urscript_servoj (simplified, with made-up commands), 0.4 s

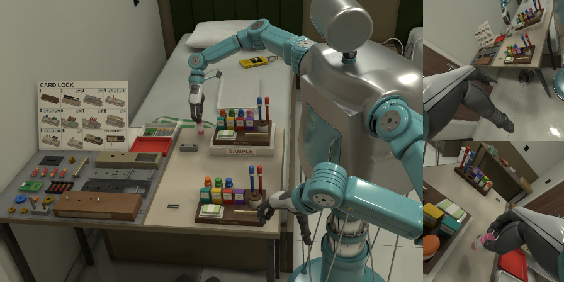R joints 93 90 -111 74 137 -62 -91, 367 -550 937, 0 0 -100, 56 83 0, 15, tips 16 32 124, 24 63 125, 6 61 126. L joints 44 75 -21 118 104 -77 -26, 395 305 1102, 1 0 -100, -47 88 -1, 96, tips 15 12 123, 21 -106 124, 4 -106 125. Torso joints 348. Base. Camera 727 971 1854, -21 -80 -55, -95 31 -9
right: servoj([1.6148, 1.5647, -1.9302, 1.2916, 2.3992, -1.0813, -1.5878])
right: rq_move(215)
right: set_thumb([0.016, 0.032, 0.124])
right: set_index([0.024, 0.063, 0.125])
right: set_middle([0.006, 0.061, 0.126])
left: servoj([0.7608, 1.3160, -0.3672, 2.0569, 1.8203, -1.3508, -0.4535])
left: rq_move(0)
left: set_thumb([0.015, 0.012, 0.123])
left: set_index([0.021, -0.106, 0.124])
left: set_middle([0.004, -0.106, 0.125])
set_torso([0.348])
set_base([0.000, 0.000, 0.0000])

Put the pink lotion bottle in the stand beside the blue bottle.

right: servoj([1.6681, 1.7555, -1.8036, 1.6930, 2.2194, -1.1108, -1.3192])
right: rq_move(254)
right: set_thumb([0.016, 0.041, 0.122])
right: set_index([0.023, 0.060, 0.124])
right: set_middle([0.006, 0.057, 0.124])
left: servoj([0.7638, 1.3147, -0.3672, 2.0564, 1.8202, -1.3534, -0.4522])
